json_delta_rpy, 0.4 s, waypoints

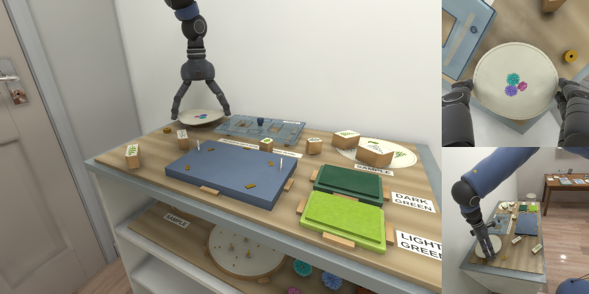R 873 -61 56, -1 1 -100, -65 76 1, 152, tips 0 -93 176, 15 92 177, -15 92 177. Camera 321 -587 276, 70 57 -43, 61 -79 -5

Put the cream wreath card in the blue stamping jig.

{"arm": {"position": {"x": -11.4, "y": -14.7, "z": 56.1}, "rotation": {"roll": -0.5, "pitch": -0.1, "yaw": -1.5}, "grip": 0.98, "thumb": {"thumb_x": 0.0, "thumb_y": 6.7, "thumb_z": 2.4}, "index": {"index_x": 0.0, "index_y": -6.6, "index_z": 2.7}, "middle": {"middle_x": 0.0, "middle_y": -6.2, "middle_z": 2.5}}}
